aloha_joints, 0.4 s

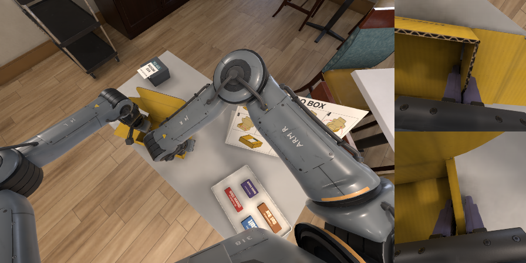R joints 97 -8 -129 96 -73 -6 50, 427 -58 822, 24 -35 -91, -62 -77 13, 20. L joints 85 20 -110 75 -65 0 105, 556 122 816, 5 -4 -100, 66 75 0, 7. Torso joints 480. Base. Head -20 69. Camera 213 -20 1508, 34 -13 -93, -35 -94 0
[1.488, 0.349, -1.914, 1.313, -1.132, 0.001, 1.828, 0.07, 1.693, -0.135, -2.250, 1.678, -1.270, -0.111, 0.880, 0.21, 0.480, 0.000, 0.000, 0.000, -0.356, 1.201]

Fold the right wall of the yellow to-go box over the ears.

[1.484, 0.356, -1.913, 1.326, -1.127, -0.005, 1.830, 0.00, 1.685, -0.144, -2.266, 1.702, -1.267, -0.178, 0.945, 0.32, 0.478, 0.000, 0.000, 0.000, -0.356, 1.200]
